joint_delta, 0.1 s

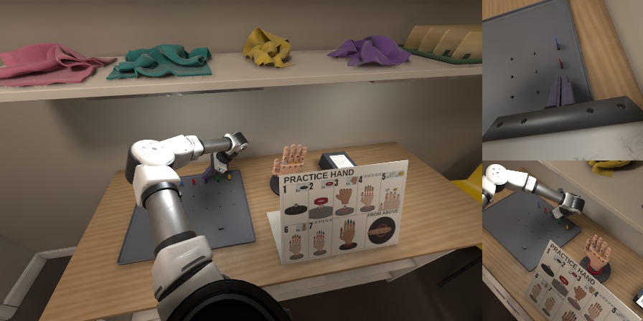R joints -29 100 115 84 103 101 -144, 807 61 57, 0 68 -73, 100 0 0, 1. Torso joints 632. Base. Camera 252 -13 630, 73 -12 -67, -16 -99 0

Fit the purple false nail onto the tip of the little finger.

R495510497520504496509499 B500500500
